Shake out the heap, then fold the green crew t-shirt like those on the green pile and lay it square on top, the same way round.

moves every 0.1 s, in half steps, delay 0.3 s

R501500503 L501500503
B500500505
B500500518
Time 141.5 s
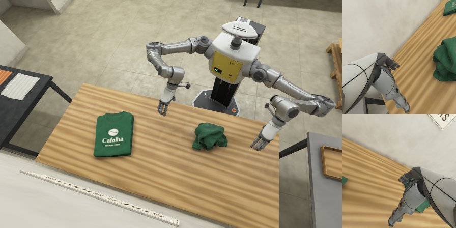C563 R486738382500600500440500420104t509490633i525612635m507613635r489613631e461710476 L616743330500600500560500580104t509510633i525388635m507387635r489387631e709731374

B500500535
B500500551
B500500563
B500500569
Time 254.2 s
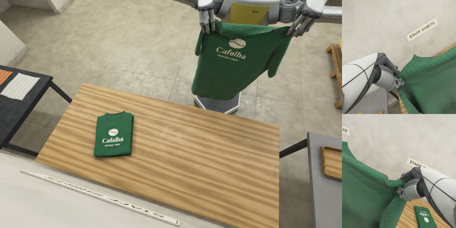C563 R541636431521595475481479404003t523570623i529581636m507597635r488597632e470634516 L621629405480597484529521593000t518455634i527445636m506448636r489449632e716632426

Lt506459476
Lt506459476
Lt506459476
Lt506459476
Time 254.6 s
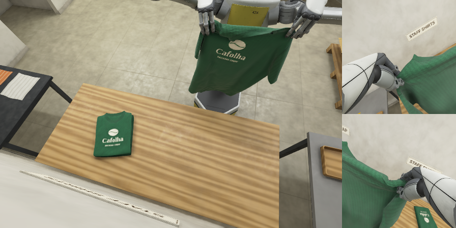C563 R541636431521595475481479404003t523570623i529581636m507597635r488597632e470634516 L621629405480597484529521593000t518455634i527445636m506448636r489449632e716631426

Lt506459476
Lt506459476
Lt506459476
Lt506459476
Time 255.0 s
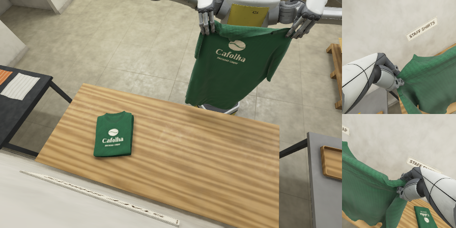C563 R541636431521595475481479404003t523570623i529581636m507597635r488597632e470634516 L621630405480597484529521593000t518455634i527445636m506448636r489449632e716632426

R501506503 L501504503t506459476
R501514503e501514498 L501514503t506459476e500514500
R501524503e501526498 L501526503t506459476e500526500
R501536503e501538498 L501536503t506459476e498538499
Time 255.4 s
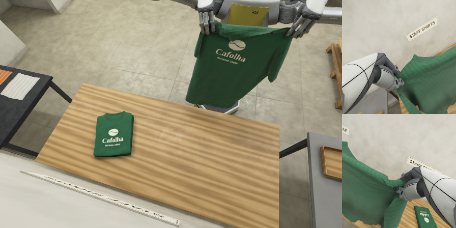C563 R541636431521595475481479404003t523570623i529581636m507597635r488597632e470634516 L621629405480597484529521593000t518455634i527445636m506448636r489449632e716632426

R501544503e500544500 L501544503t506459476e501544498
R501556503e497550501 L501556503t506459476e503552499
R501554503e497548501 L503554503t506459476e503550499
R501546503e499544502 L503548503t506459476e503546499
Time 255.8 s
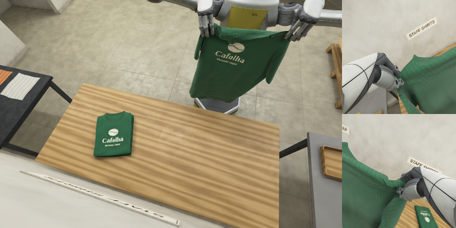C563 R541642431521595475481479404003t523570623i529581636m507597635r488597632e470641516 L621635405480597484529521593000t518455634i527445636m506448636r489449632e716639426

R500542504e500542500 L501542503t506459476e500542500
R500544504e500544500 L501544503t506459476e500544500
R501544503e500544500 L501544503t506459476e500544500
R501542503e501544498 L501544503t506459476e500546500
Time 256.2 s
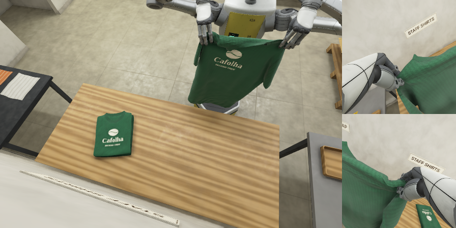C563 R541652431521595475481479404003t523570623i529581636m507597635r488597632e470650517 L621646405480597484529521593000t518455634i527445636m506448636r489449632e716648426

R501542503e501546498 L503542503t506459476e498544499
R501544503e501546498 L503544503t506459476e498546499
R501548503e500548500 L501548503t506459476e500548500
R501548503e501548498 L501548503t506459476e500548500
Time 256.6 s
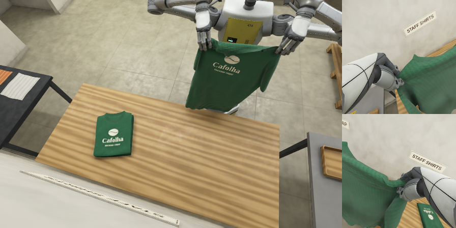C563 R541661431521595475481479404003t523570623i529581636m507597635r488597632e470659516 L621655405480597484529521593000t518455634i527445636m506448636r489449632e716657426

R501546503e501548498 L501546503t506459476e500548500
R501548503e500548500 L501548503t506459476e500548500
R500548504e500548500 L501550503t506459476e501548498
R499546504e498546499 L501546503t506459476e501546498
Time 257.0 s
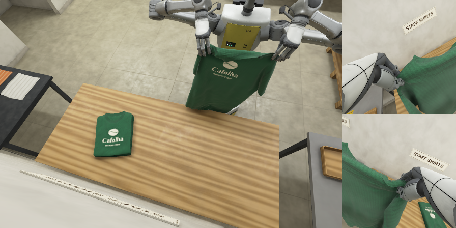C563 R541671431521595475481479404003t523570623i529581636m507597635r488597632e470669516 L621665405480597484529521593000t518455634i527445636m506448636r489449632e716667426

R501540503e501542498 L501540503t506459476e498542499
R501536503e501540496 L501536503t506459476e497540501
R501530503e504538495 L503530503t506459476e496536500
R501518503e501526496 L503518503t506459476e498524499
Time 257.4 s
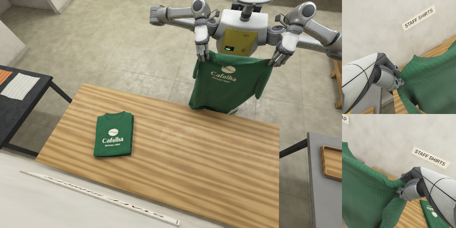C563 R541681431521595475481479404003t523570623i529581636m507597635r488597632e470678516 L621674405480597484529521593000t518455634i527445636m506448636r489449632e716676426

R501508503 L501508503t506459476
Lt506459476
L501502503t506459476
Lt506459476
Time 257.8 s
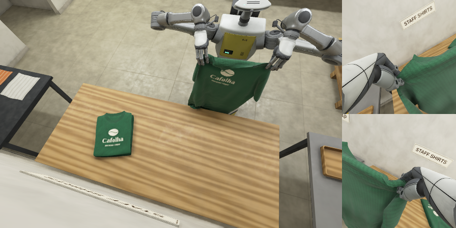C563 R541686431521595475481479404003t523570623i529581636m507597635r488597632e471684516 L621679405480597484529521593000t518455634i527445636m506448636r489449632e715682426

Lt506459476
Lt506459476
Lt506459476
Lt506459476
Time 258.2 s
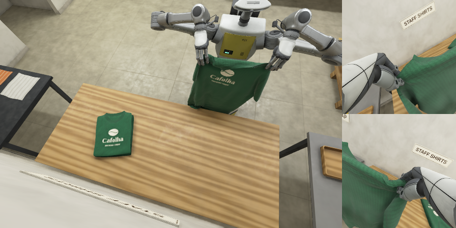C563 R541686431521595475481479404003t523570623i529581636m507597635r488597632e470684516 L621679405480597484529521593000t518455634i527445636m506448636r489449632e715681426

Lt506459476
Lt506459476
Lt506459476
Lt506459476
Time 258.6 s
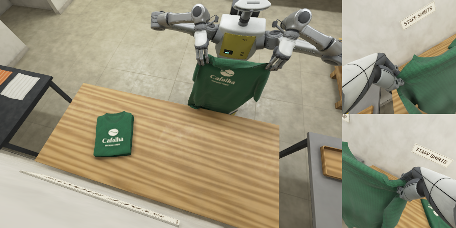C563 R541686431521595475481479404003t523570623i529581636m507597635r488597632e470684516 L621679405480597484529521593000t518455634i527445636m506448636r489449632e715682426

Lt506459476
Lt506459476
Lt506459476
Lt506459476
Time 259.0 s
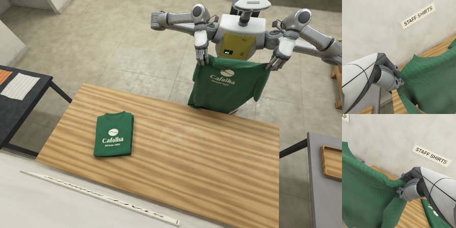C563 R541686431521595475481479404003t523570623i529581636m507597635r488597632e470684516 L621679405480597484529521593000t518455634i527445636m506448636r489449632e715682426

Lt506459476
Lt506459476
Lt506459476
R499504502 L501504503t506459476
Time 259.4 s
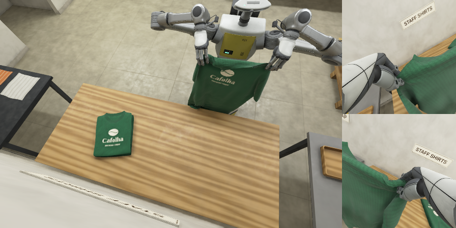C563 R541686431521595475481479404003t523570623i529581636m507597635r488597632e470684516 L621679405480597484529521593000t518455634i527445636m506448636r489449632e715682426

R496528499502502494500 L499528497504500501500t506459476
R493558495504502489500 L497558492509498504500t506459476
R492578493505502487500 L494578487512498502500t506459476
R491582495507502488500 L492582488512498502500t506459476
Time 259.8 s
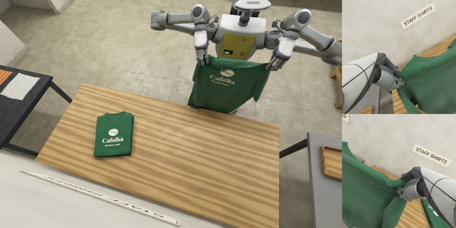C563 R541688431522594476480480404003t523570623i529581636m507597635r488597632e470684516 L621681405480597485529521593000t518455634i527445636m506448636r489449632e716683426

R491580495508504486500 L494580489511498504500t506459476
R491580495506504485500 L493580491511498504500t506459476
R490580494506504485500 L494580489511498504500t506459476
R490580494507502488500 L494580489511500504500t506459476
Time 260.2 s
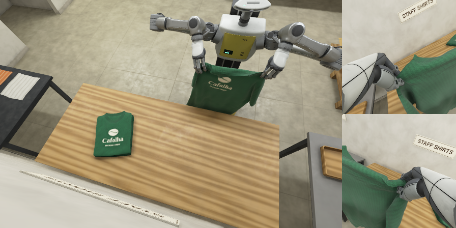C563 R540704429531593480477487404003t523570623i529581636m507597635r488597632e467691521 L619697402478597493527513595000t518455634i527445636m506448636r489449632e718691424

R493576491505502491500 L496576488509500504500t506459476
R495572490504502495500e496522500 L496572488506500500500t506459476
R497568490 L496568488t506459476
R497566490503500499500 L498568489503498499500t506459476
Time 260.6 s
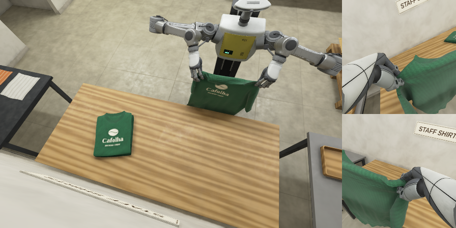C563 R538720427539591483474493404003t523570623i529581636m507597635r488597632e465697524 L617714400475597500527507596000t518455634i527444636m506448636r489449632e721701422

R497568490504500500500 L498568489504498500500t506459476
R496568488 L499568487504500500500t506459476e505536498
R496568488503500499500 L497568486504500500500t506459476e505536498
R498568489503500499500 L498568489503500499500t506460476
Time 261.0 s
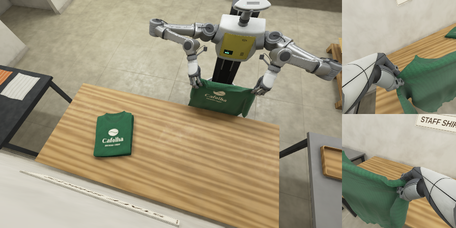C563 R537734425540591486474496404003t523570623i529581636m507597635r488597632e464702523 L617728397476597503526504596000t518455634i527444636m506448636r489449632e721709421

R497568490504500500500 L498568489503500499500t506460476
R497564490 L498564489503500499500t506460476
R498544495 L498544493t506460476
Lt506460476
